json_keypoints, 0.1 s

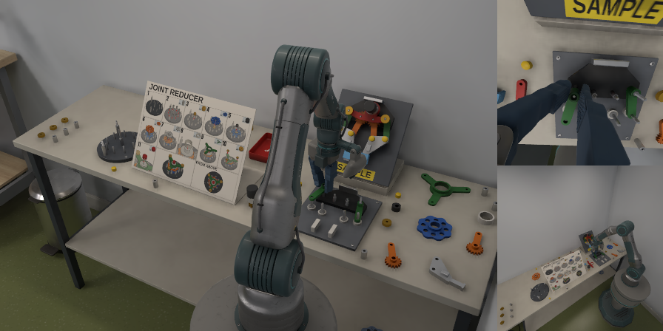R 494 163 909, 1 -1 -100, -3 -100 1, 17. Base. Camera -568 -525 1911, 59 56 -59, 66 -75 -5
{"arm": {"points": [492.2, 164.7, 1028.8, 494.4, 181.8, 908.6, 493.3, 145.0, 909.0]}, "base": [0.0, 0.0, 0.000]}

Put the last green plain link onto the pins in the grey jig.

{"arm": {"points": [492.1, 164.5, 1022.5, 494.2, 178.1, 902.4, 493.3, 148.2, 902.7]}, "base": [0.1, -0.1, 0.000]}
